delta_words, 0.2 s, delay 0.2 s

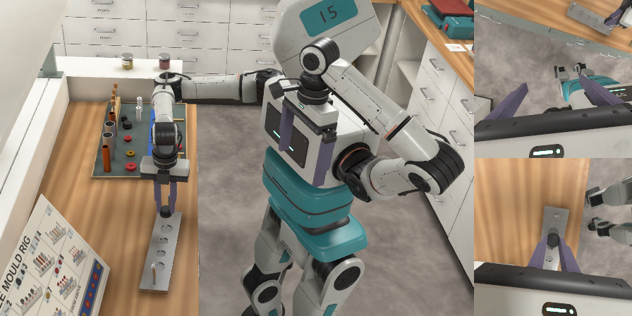R -132 1066 1170, 0 100 0, 100 0 -4, 28. L 192 716 956, 0 100 0, -47 0 88, 128. Base. Camera 1169, 4 60 80, 100 -7 0

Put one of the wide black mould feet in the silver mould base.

R right 1 down 48 tipaway 0 close 27 L up 1 B500500500
